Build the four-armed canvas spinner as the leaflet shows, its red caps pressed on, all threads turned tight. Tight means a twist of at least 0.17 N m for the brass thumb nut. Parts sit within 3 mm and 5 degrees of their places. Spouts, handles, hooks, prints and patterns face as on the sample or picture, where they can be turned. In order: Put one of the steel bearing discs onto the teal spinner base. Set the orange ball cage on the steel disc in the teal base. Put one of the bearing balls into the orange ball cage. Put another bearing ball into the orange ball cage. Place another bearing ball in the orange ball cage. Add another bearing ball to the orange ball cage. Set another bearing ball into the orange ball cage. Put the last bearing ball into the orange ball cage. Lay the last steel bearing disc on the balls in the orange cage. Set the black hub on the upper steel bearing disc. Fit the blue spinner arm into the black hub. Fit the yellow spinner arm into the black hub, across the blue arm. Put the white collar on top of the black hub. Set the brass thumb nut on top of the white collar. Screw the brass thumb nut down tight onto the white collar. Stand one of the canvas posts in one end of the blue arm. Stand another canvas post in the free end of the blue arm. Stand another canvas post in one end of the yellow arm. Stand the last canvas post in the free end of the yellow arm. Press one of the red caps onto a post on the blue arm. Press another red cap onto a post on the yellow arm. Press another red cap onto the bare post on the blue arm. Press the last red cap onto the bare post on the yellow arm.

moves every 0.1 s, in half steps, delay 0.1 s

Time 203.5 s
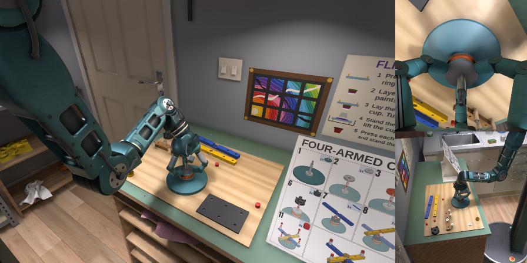C530 R488623394500600500405500530039t500470636i526515636m480512633e446575339

R501502504t500500499i499500500
R501500504t500499500i501500500m499501500
R499498502t500498500i502501501m498501500
Rt500497501i502501502m497502500
R500500500t500497502i503501503m497502500
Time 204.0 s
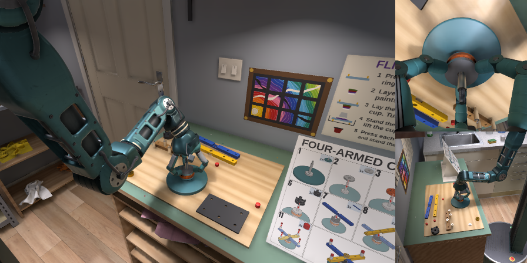C530 R488623394500600500405500530041t500469636i527516636m480512634e446575339

Rt500496505i503502505m493504506
Ri502501503m493504507
Rm493504507
Rm492504506
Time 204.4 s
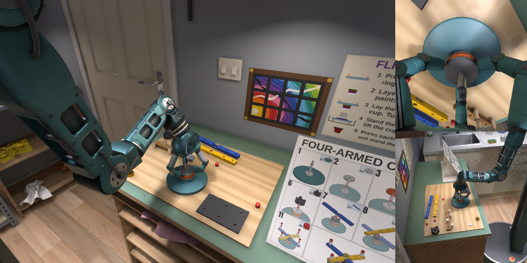C530 R488623394500600501405500530050t500464640i531518641m475514636e446575339

Rm492505505
hold
Rm499500500
R500496500i501501501m501499500
